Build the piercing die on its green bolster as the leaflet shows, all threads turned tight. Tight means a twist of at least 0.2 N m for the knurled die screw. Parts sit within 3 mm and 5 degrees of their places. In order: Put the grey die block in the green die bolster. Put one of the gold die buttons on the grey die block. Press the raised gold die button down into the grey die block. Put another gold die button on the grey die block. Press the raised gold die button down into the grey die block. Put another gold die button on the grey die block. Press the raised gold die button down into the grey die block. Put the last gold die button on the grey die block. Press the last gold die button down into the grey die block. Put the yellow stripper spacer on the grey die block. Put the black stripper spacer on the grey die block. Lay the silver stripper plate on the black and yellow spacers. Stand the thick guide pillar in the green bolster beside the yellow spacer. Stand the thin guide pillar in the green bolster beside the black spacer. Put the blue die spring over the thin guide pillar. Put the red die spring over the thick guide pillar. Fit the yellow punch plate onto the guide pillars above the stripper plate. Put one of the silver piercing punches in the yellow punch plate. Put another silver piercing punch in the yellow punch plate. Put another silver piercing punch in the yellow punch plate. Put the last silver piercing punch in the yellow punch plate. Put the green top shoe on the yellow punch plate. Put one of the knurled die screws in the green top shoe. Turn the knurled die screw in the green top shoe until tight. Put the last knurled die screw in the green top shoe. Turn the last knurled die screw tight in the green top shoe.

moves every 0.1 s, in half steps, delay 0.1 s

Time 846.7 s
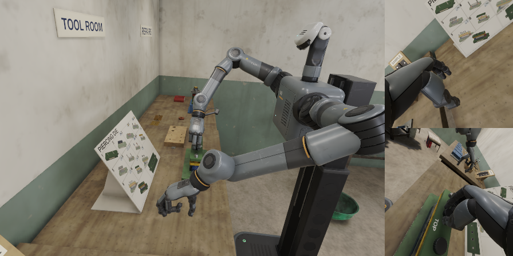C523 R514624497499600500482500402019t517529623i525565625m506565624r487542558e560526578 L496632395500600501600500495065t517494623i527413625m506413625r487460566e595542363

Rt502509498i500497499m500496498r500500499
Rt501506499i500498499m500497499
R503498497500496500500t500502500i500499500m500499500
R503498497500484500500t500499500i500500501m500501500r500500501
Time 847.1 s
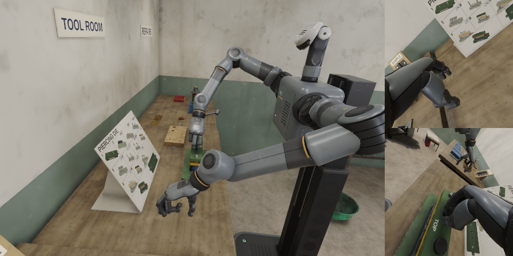C523 R514624497498600500482500402020t517529624i525565624m506565624r486542557e560526578 L496633395500600500600500495065t517494623i527413625m506413625r487460566e595542363

R501500499501448499500i500501500
R501500501501414499500t500499500i500503500m500502500e470532468
R499500501501396499500t500499500i500503500m500502500
R497500500503392500500t499497500i500503500m500503500
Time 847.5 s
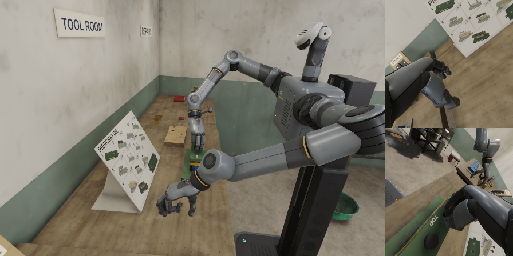C523 R514624497498600500526500404024t517526624i525567625m506567625r487542558e557530575 L496632395500600500600500495065t517494623i527413625m506413625r487460566e595542363

R499500501503392500500i500502500
R499500501503392500500t500498499m500501500
R499500501503394500500r500499502
R497500500503394500500t500500499r500499504e479516407
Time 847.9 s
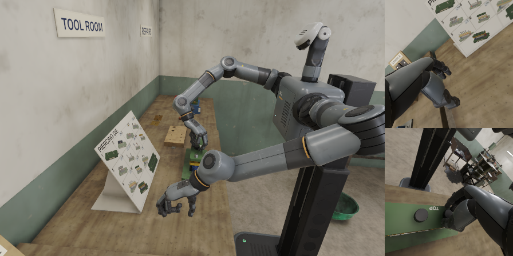C523 R514624497498600500582502443029t517524624i526569625m506569625r487542558e549537560 L496633394500600500600500495065t517494623i527413625m506413625r487460566e595542363

R497500500504394499500t500501500r500498506
R497498500506392500500r500499505
R497500500504392501500t500500501r500499505
R497500500503392500500
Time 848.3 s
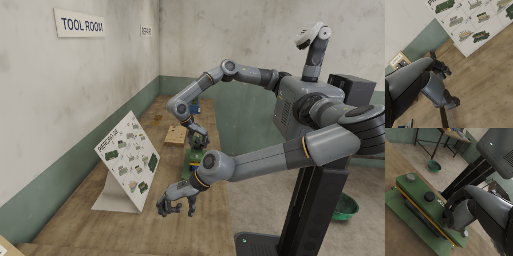C523 R513624497498600500596502527028t517524623i526569625m506569625r487540564e546540542 L496633394500600500600500495065t517494623i527413625m506413625r487460566e595542363

R499500499503394500500e510468449
R499498499504392501500
R499498499504392501500
R500498497503394500500
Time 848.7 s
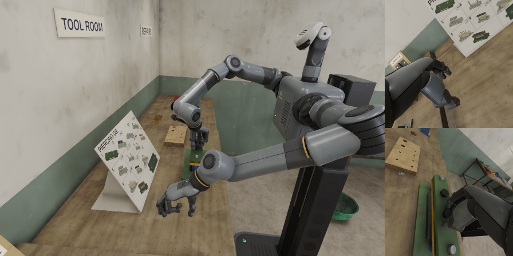C523 R513625497498600500557501582029t517524624i526569625m506569625r487540566e548534532 L496633394500600501600500495065t517494623i527413625m506413625r487460566e595542363

R500500500503396500500
R500500500503402500500e521444501
R501498499501438499500
R501498499500478500500
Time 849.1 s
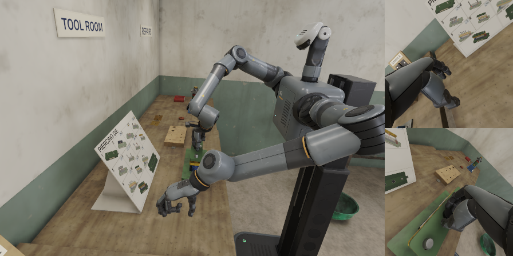C523 R513624497498600500477499597029t517524624i526569625m506569625r487540566e552523531 L496632394500600501600500495065t517494623i527413625m506413625r487460566e595542363

hold
hold
R499500501t500504500i500497500m500497500
R500500503500504500500t500504499i500498499m500499499
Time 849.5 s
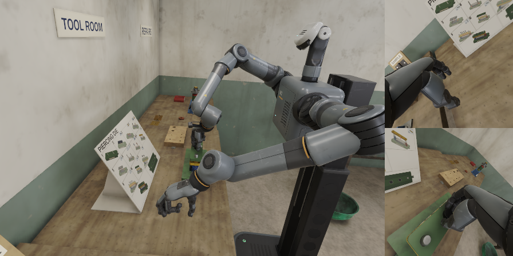C523 R512624496498600500473500596029t517524624i526569625m506569625r487540566e553521531 L496633394500600501600500495065t517494623i527413625m506413625r487460566e595542363

R500500503500508500500t500509498i500496499m500496499r500500499
R499500501500516500500t500501500i500499500m500499500r500500501
R497500503500548500500t500506499i500497500m500497500r500500499
R499500504499584501500t501512497i500495499m500495499r500500497
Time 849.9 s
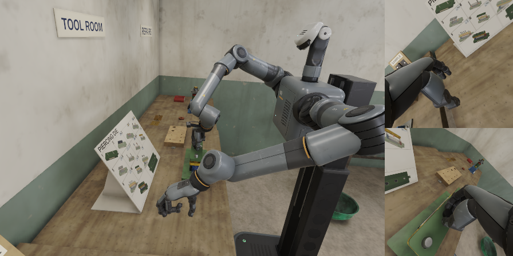C523 R512624496498600500479500598022t517527623i525566624m506566624r487540566e552522531 L496633394500600501600500495065t517494623i527413625m506413625r487460566e595542363

R499500504497604500500t502516496i499494499m500494498
R500500506497608500500r500500497
R501500504497608500500t503515496i500494499m500493498r500500497
R501500504497606500500t503514496e488540527
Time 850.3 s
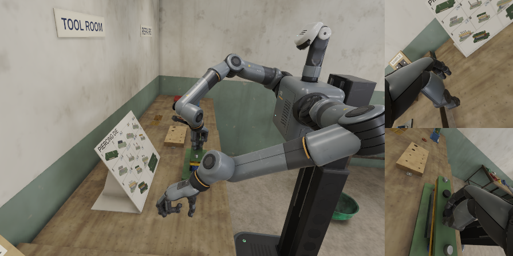C523 R512624497498600500555501584020t516529623i525564624m506566624r487540563e548532532 L496633394500600501600500495065t517494623i527413625m506413625r487460566e595542363

R501500504497606500500t502512497i500495498m500494498r500500497
R503500503497608500500t502509498i500497499m500496499r500500497
R503500503497610500500t502508498i500498499m500497499
R503500503497608500500t502507499r500501498
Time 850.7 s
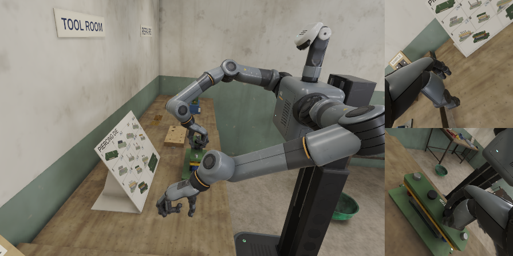C523 R513624497498600500598502520020t516528623i525564624m506565624r487540559e546540540 L496633394500600501600500495065t517494623i527413625m506413625r487460566e595542363

R504500501497608500500t501506499e510488582
R504500501497608500500t501507499r500502499
R503500500497608500500i500498500
R503500500496608501500
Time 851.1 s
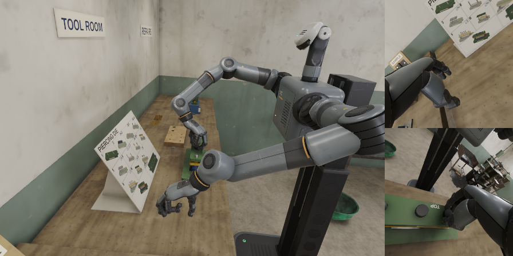C523 R513624497498600501584502445020t516528624i525564624m506566624r487542557e548538556 L496633394500600501600500495065t517494623i527413625m506413625r487460566e595542363

R503500500496608501500
R501500499497608500500t502505499i500499500m500498500r500500501e541462567
R501500496497608500500t502504499
R501500496497600503500t502503499i500499500m500498499r500499503
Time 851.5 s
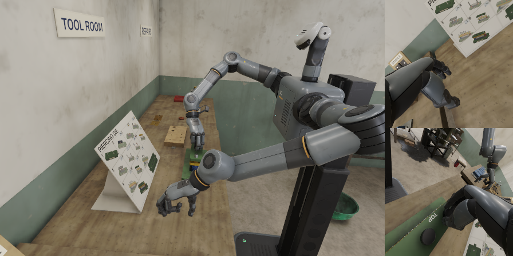C523 R513624497499600501519501402021t516528624i525565625m506566625r487542558e555532573 L496632395500600501600500495065t517494623i527413625m506413625r487460566e595542363

R501500499497564503500t501503499m500499499r500499503
Rt501503500r500499503
Rt501504499m500498499r500499502
R500500500500500500500t501507498i500498499m500496499
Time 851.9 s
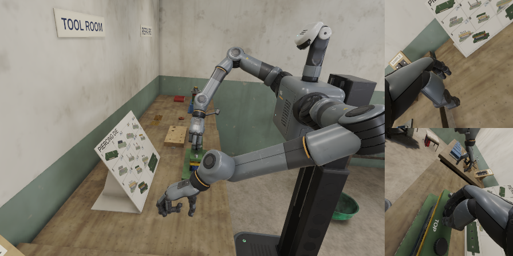C523 R514624496498600500481500402021t517528624i525565625m506566624r487541561e560526578 L496633394500600501600500495065t517494623i527413625m506413625r487460566e595542363

Rm500497499r500501498
Rt500505499r500501498
R501500499500494500500t500501500i500499500m500499500r500500499
R501500499500482500500t500499500i500501500m500501500r500499502
R501500499501448499500t500498500i500502500m500502500
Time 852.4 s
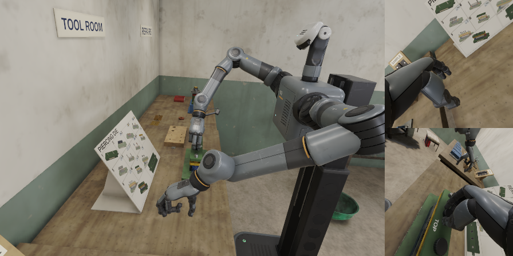C523 R514624496498600500483500401021t517528623i525565624m506566624r487542560e560526578 L496633394500600501600500495065t517494623i527413625m506413625r487460566e595542363

R501500501501414499500t500498500i500503500m500503500r500500501
R499500501501398499500t500498500i500503500m500503500
R497502503503392500500t500498500m500501500
R499500501503392500500i500502500r500500502
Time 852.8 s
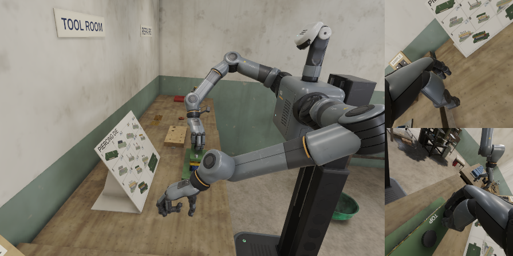C523 R514624497498600500536501407026t517525624i525567624m506569624r487541562e554533573 L496632395500600500600500495065t517494623i527413625m506413625r487460566e595542363

R499498501503392500500r500499503e465524410
R500500500504392499500m500501500r500499504
R499500499504392499500
R497500500503394500500r500500502
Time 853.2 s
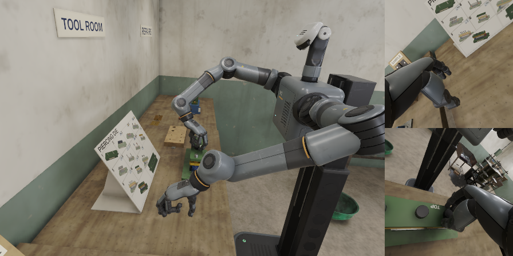C523 R513625497498600500592502460029t517524624i526569624m506569624r487540564e547539555 L496633394500600500600500495065t517494623i527413625m506413625r487460566e595542363

R497498500503394500500
R499498499504392501500e502486429
R499498499504392501500
R499498499504392501500
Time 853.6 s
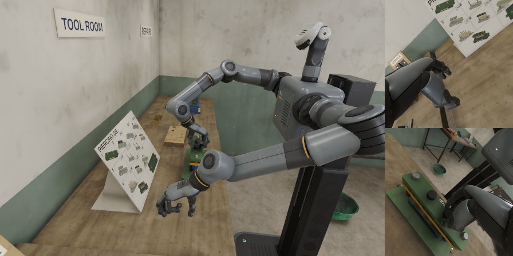C523 R513625497498600500593502537029t517524624i526569624m506570624r487540566e546539539 L496633394500600500600500495065t517494623i527413625m506413625r487460566e595542363

R499500499504394499500e513460460
R499500499504394499500
R499498499503394500500
R500498497501394501500
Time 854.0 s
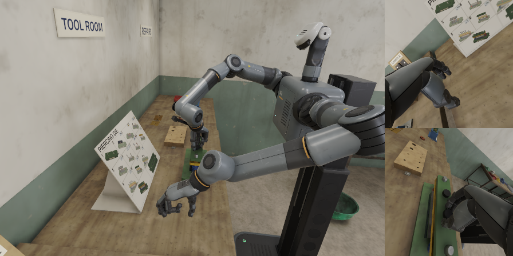C523 R512625497498600500548501588029t517524624i526569624m506570624r487540566e549532531 L496633394500600501600500495065t517494623i527413625m506413625r487460566e595542363

R501498499503402500500e521444501
R501498499503438500500
R501498499501478501500
R500500500
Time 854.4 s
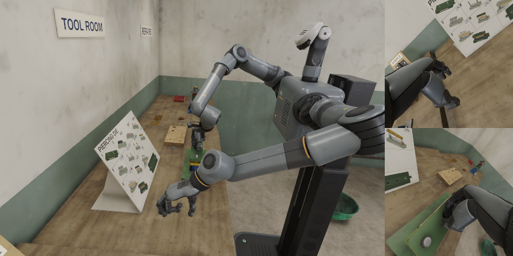C523 R513624497498600500477499597029t517524624i526569624m506570624r487540566e552521531 L496633394500600501600500495065t517494623i527413625m506413625r487460566e595542363

hold
Rt500503500i500498500m500498500
R499500501500504500500t500505500i500496500m500495500
Rt500505500
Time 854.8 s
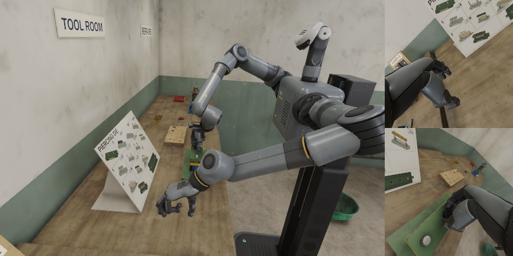C523 R512625497497600500473499596029t517524624i526569624m506570624r487540566e553521531 L496633394500600501600500495065t517494623i527413625m506413625r487460566e595542363

R499500501500504500500t500499500i500496500m500495500
Rt500499500i500496500m500498500
Ri500496500m500501500
Ri500496500m500501500
